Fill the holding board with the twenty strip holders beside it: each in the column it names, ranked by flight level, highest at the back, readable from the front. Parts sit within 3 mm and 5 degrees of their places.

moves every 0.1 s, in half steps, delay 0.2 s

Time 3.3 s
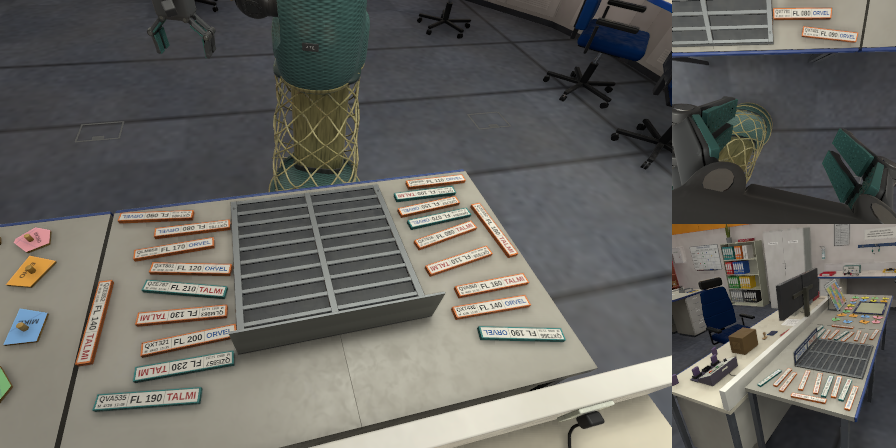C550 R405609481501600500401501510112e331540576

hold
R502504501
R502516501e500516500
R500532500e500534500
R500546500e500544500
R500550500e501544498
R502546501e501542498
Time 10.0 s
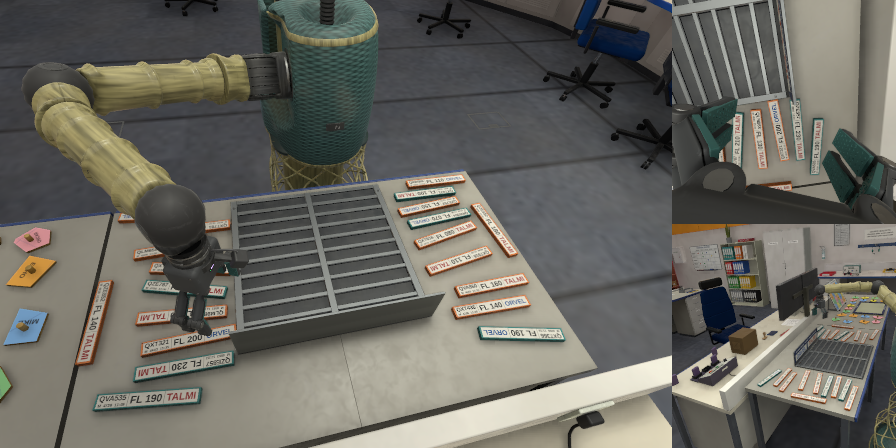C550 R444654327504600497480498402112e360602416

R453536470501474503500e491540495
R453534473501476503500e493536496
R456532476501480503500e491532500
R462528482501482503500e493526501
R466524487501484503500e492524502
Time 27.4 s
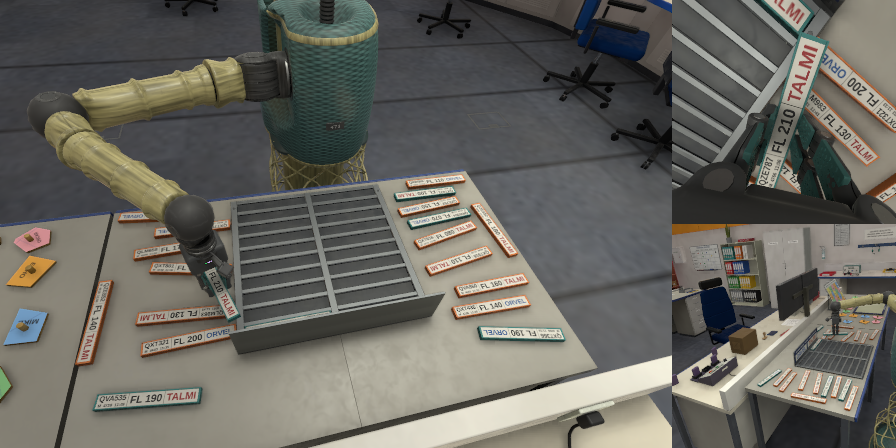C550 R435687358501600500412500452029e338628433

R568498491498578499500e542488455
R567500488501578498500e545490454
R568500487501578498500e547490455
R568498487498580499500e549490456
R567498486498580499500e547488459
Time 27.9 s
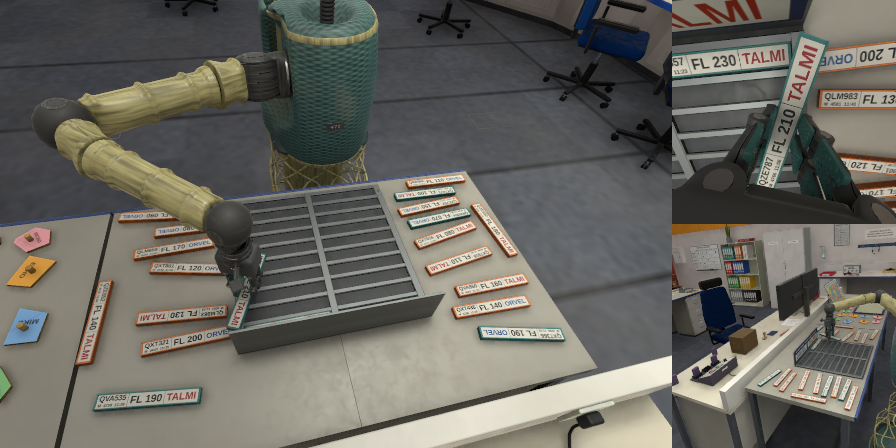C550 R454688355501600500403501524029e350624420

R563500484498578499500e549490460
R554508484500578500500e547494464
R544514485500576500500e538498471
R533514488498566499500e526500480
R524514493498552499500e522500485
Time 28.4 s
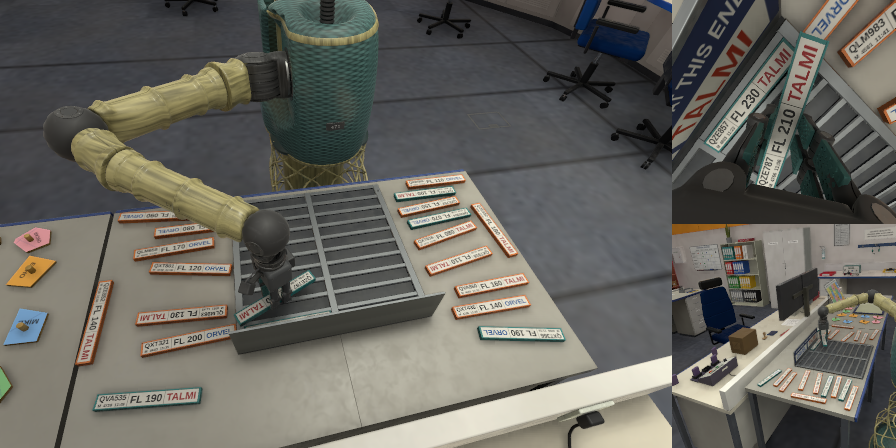C550 R471689351500600500446500584029e363621408

R514510496500532500500e511500492
R505504498500516500500
hold
R502500501
R502500501500500500500
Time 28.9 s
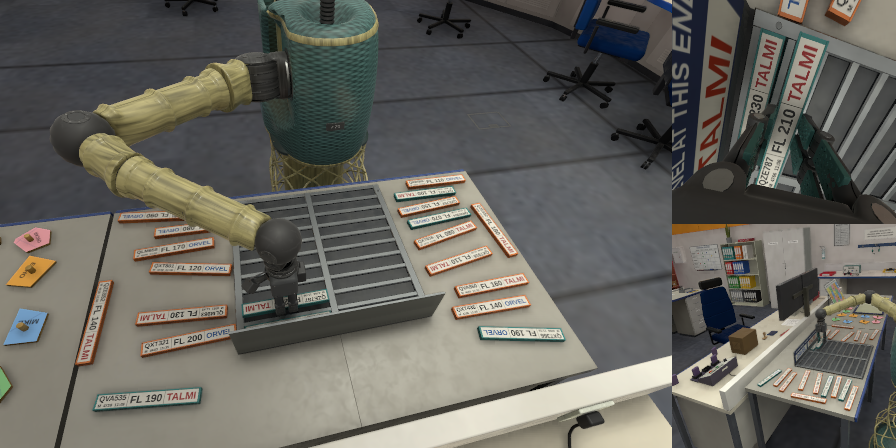C550 R475692350501600500478500598029e368621405

hold
R500500500
R502508501
R502516501
R501522503498502499500
R501524503
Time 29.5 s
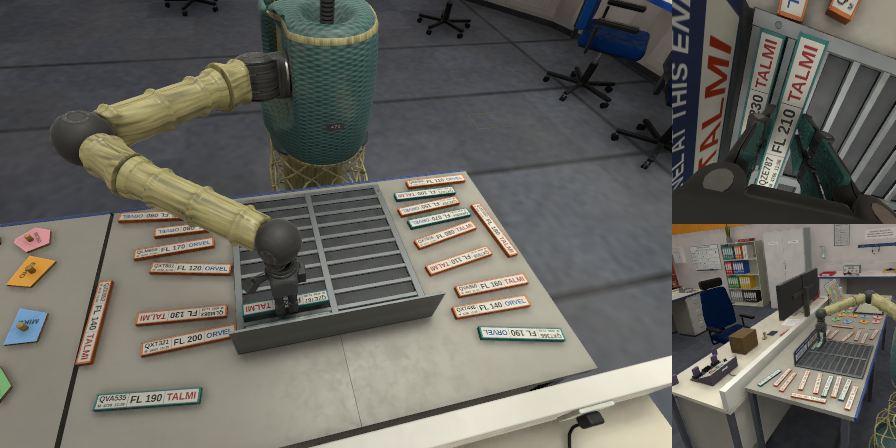C550 R475693350501600500478500598029e368621404

R502520501
R503514499
R502508501
R500504500500500500510
R500500500500500500504e501508498
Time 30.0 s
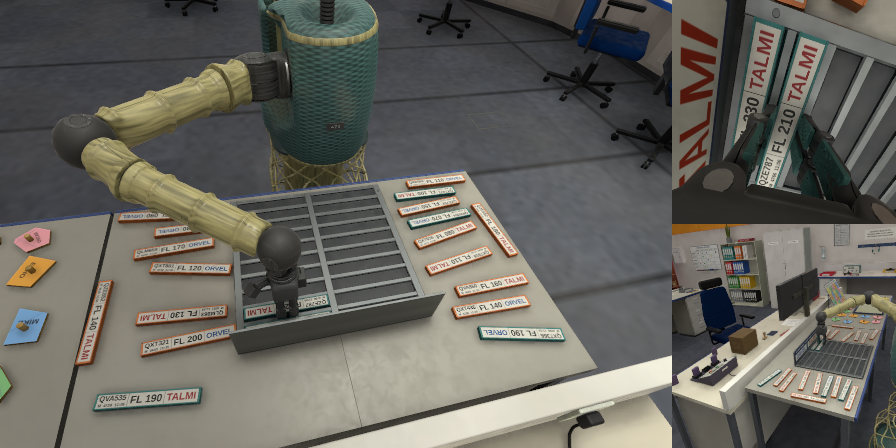C550 R475698350501600499479501598029e368623404

hold
hold
hold
hold
hold
R502492501
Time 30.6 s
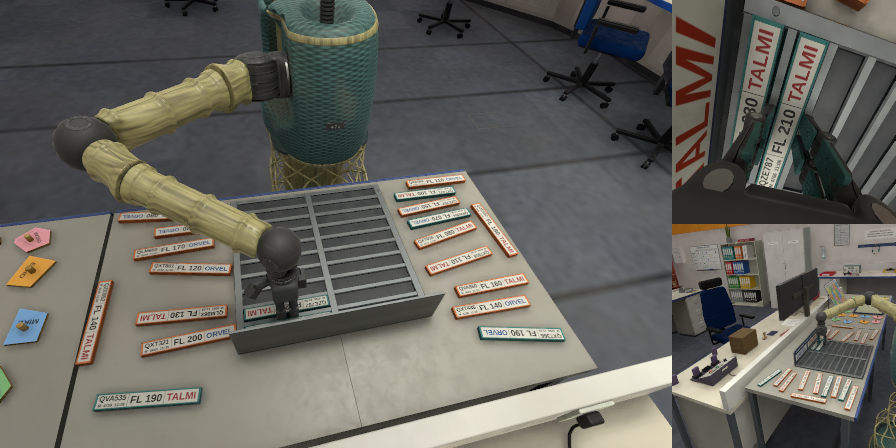C550 R475699350501600499479501598034e368624404

R499480502
R490462502
R478450502
R453452500e468492526
R426466494502502501507e450502539
R399482480502504501500e441508548
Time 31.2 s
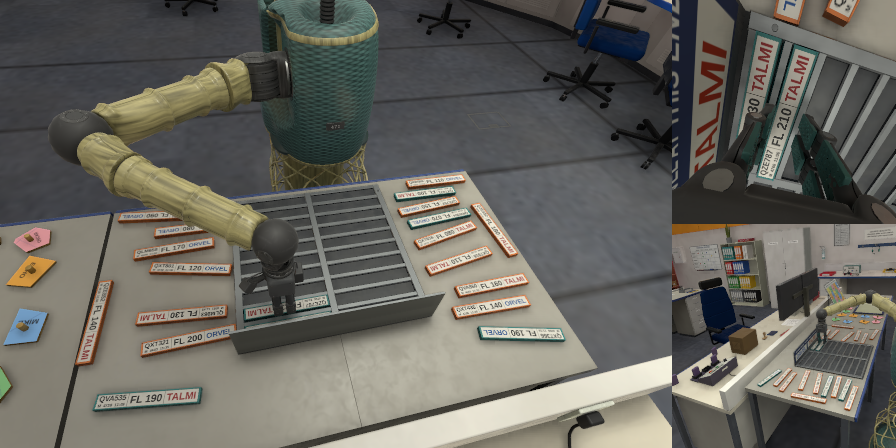C550 R473691350501600499479501598034e366621406

R386494464500506500500e442512549
R387498444500506500500e453512541
R392500426500504500500e473508524
R404500412501504503500e492506507
R411500403499504502500e510502490
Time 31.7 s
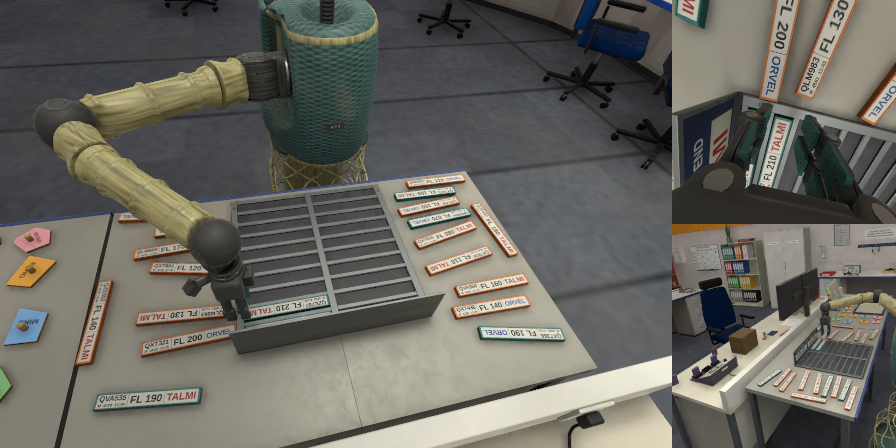C550 R446686342502600499483501599041e352623418

R422500399499504502500e518500483
R428500400499506502500e528502474
R439502411e532500470
R447504422496504503500e531500471
R457512436496506503500e527504476
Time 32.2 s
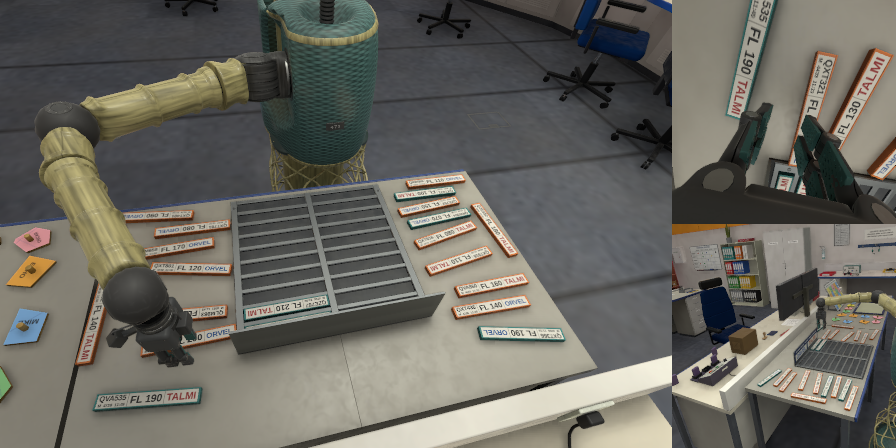C550 R422687315502600500487500599041e354624415

R466522450e523510478
R476524464497504501500e516514483
R485520478e511508488
R492512489e506504494
R500504496499500502500
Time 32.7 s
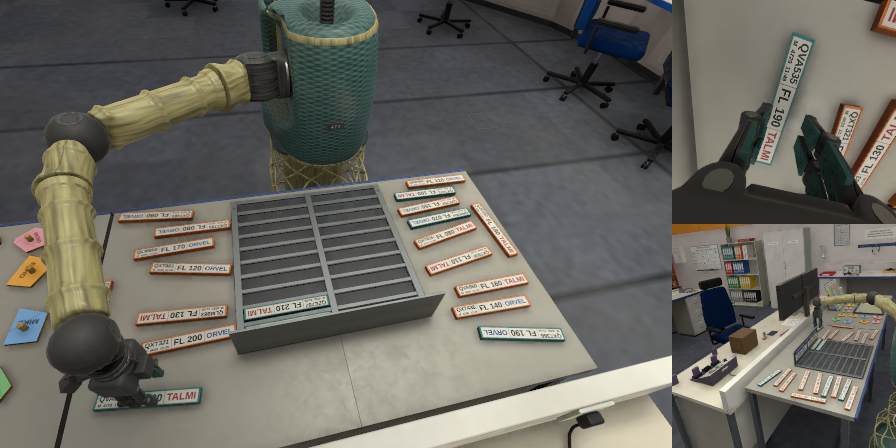C550 R409691299501600500491500600041e361626409

hold
hold
hold
hold
hold
R500508500
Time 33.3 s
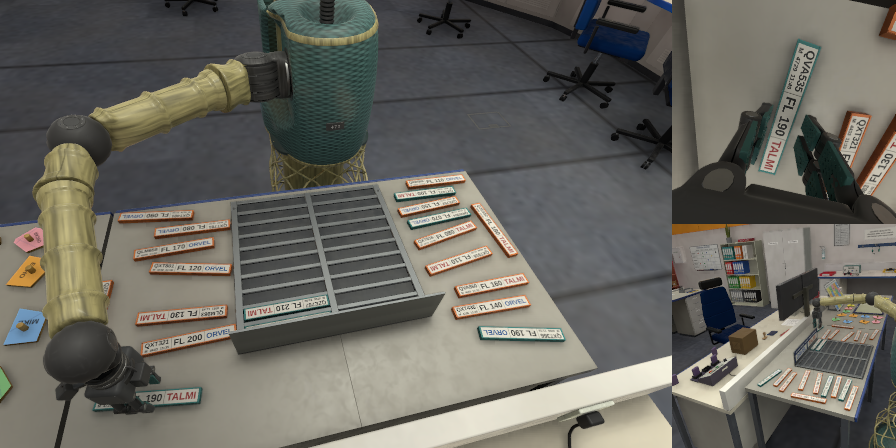C550 R408693297500600499492501600041e362627409

R500518500500502500500
R500524500
R500524500
R501518503
R501512503
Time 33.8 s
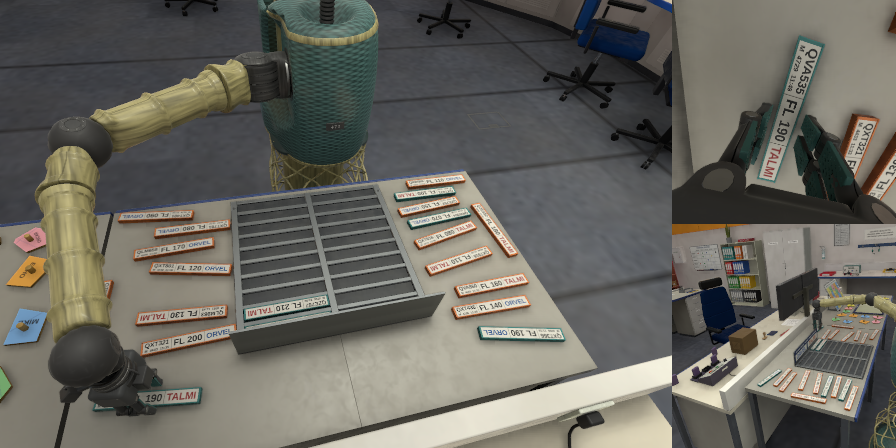C550 R408698297500600499493501600041e362628408

R502508501
R502504501500500500482
hold
hold
hold
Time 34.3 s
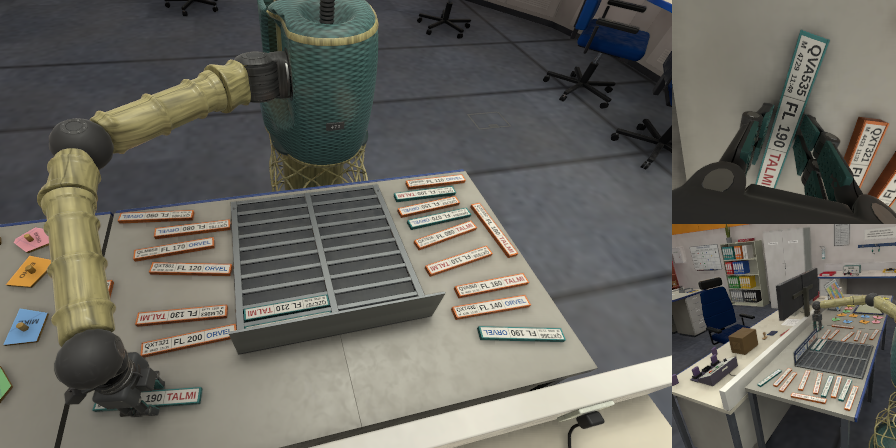C550 R408700297500600499493501600031e362629408

R502496501
R502490501
R502478501500500500490
R503458506500496500500e494490508
R508442515500488500500e489484512
R513444534500472500500e478484520
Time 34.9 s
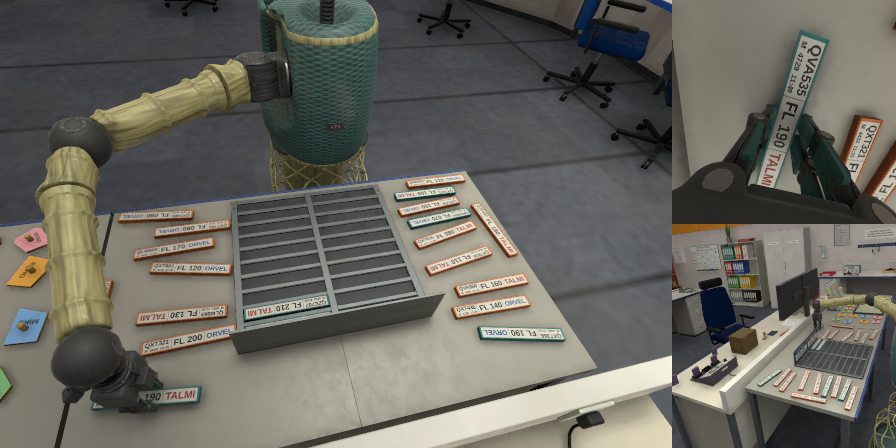C550 R408698297501600499493501600030e362628408

R520456552500454500500e470486527
R525474568500438500500e461494536
R529490581500426500500e457504538
R532498588502420501500e459504539
R533500590503418499500e461508538
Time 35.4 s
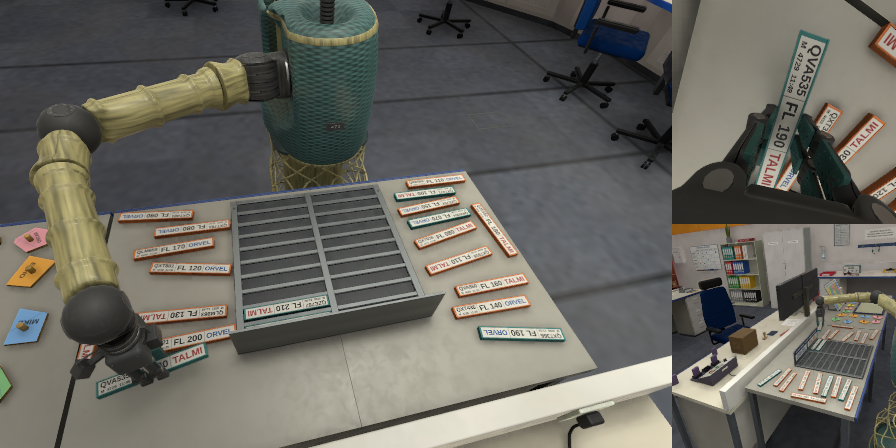C550 R413686311500600498453502588030e355624415

R536498590503418499500
R537498588503418499500
R542500586503418499500
R548502585502418501500e478508524
R554500581502418501500e489510512
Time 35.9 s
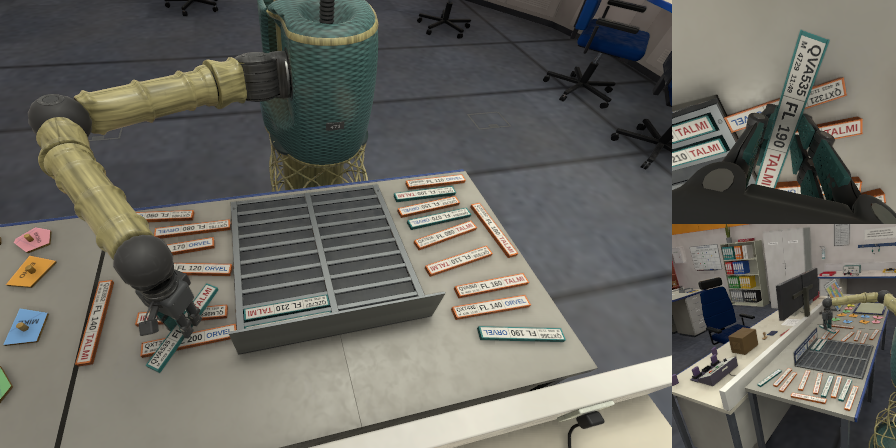C550 R422686335501600499405501530030e344626426

R560500575503416499500
R570500565503416499500
R579500556503418499500
R587500544502418501500e531498464
R589500532500418500500
